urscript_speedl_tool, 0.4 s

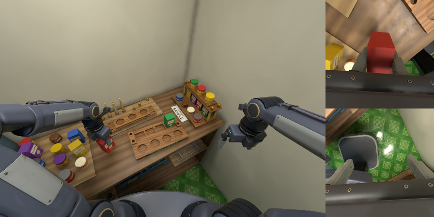R 292 494 255, 0 100 0, 100 0 -1, 110. L -289 584 330, -1 100 -1, 90 0 -43, 42. Base. Head 1 46. Camera 726, 0 73 69, 100 0 0

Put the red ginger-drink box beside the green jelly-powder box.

speedl(in_tool([0.001, 0.001, 0.001, 0.00, 0.00, 0.00]), a=5) # right
rq_move(0) # right
speedl(in_tool([0.204, 0.127, 0.005, 0.00, -0.01, 0.48]), a=5) # left
rq_move(180) # left
set_base([0.000, 0.000, 0.000])
set_head([0.00, 0.00])
